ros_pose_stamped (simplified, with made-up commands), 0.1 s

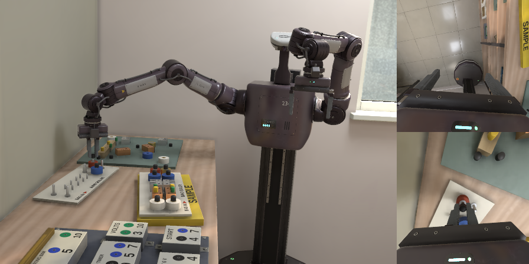R 474 -683 68, -1 0 -100, -65 76 1, 16. L 493 137 319, 0 0 -100, 0 -100 0, 110. Base. Camera 1984 175 560, -94 -26 -22, -28 96 5
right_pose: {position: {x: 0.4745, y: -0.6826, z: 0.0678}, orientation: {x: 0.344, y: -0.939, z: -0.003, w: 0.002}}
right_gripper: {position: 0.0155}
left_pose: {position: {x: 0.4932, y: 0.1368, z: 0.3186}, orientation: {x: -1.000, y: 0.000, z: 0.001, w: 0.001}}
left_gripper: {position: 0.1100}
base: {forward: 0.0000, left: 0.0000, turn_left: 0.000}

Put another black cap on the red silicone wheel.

right_pose: {position: {x: 0.4746, y: -0.6832, z: 0.0623}, orientation: {x: 0.344, y: -0.939, z: -0.003, w: 0.002}}
right_gripper: {position: 0.0106}
left_pose: {position: {x: 0.4931, y: 0.1366, z: 0.3187}, orientation: {x: -1.000, y: 0.000, z: 0.000, w: 0.001}}
